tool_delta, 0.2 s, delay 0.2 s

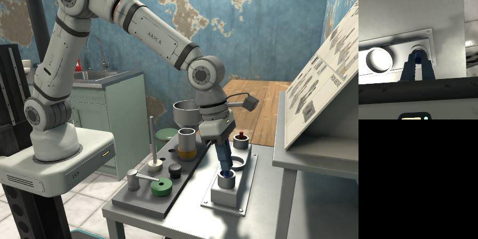R 103 309 508, 21 97 -12, -47 -1 -88, 10. Camera 417, -1 35 94, 100 4 0

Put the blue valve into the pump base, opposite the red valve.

R497500510500500500490
